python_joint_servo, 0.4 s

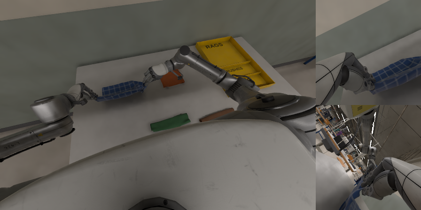R joints 26 45 -30 108 125 -59 -90, 508 -74 956, 11 73 -68, -36 66 65, 0, tips 17 41 136, 27 55 136, 8 52 136, -11 47 60. L joints 31 73 -67 140 4 -62 97, 505 224 957, 17 -21 -96, -99 -1 -17, 0, tips 17 -42 136, 27 -52 135, 8 -52 136, -11 -47 60. Torso joints 784. Base. Camera 113 -19 1461, 41 -14 -90, -31 -95 0
right.servo_j([0.452, 0.793, -0.523, 1.882, 2.189, -1.027, -1.569])
right.gripper.move(0.000)
right.move_thumb(0.017, 0.041, 0.136)
right.move_index(0.027, 0.055, 0.136)
right.move_middle(0.008, 0.052, 0.136)
right.move_ring(-0.011, 0.047, 0.060)
left.servo_j([0.537, 1.270, -1.171, 2.449, 0.065, -1.089, 1.696])
left.gripper.move(0.000)
left.move_thumb(0.017, -0.042, 0.136)
left.move_index(0.027, -0.052, 0.135)
left.move_middle(0.008, -0.052, 0.136)
left.move_ring(-0.011, -0.047, 0.060)
torso.move(0.784)
base.move(0.000, 0.000, 0.000)

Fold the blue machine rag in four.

right.servo_j([0.564, 0.736, -0.475, 1.744, 2.250, -1.218, -1.700])
right.move_thumb(0.020, 0.064, 0.128)
right.move_index(0.023, 0.045, 0.132)
right.move_middle(0.006, 0.042, 0.130)
right.move_ring(-0.011, 0.046, 0.060)
left.servo_j([0.669, 1.294, -1.154, 2.434, 0.236, -1.088, 1.665])
left.move_thumb(0.020, -0.065, 0.127)
left.move_index(0.023, -0.043, 0.132)
left.move_middle(0.006, -0.043, 0.131)
left.move_ring(-0.011, -0.046, 0.061)
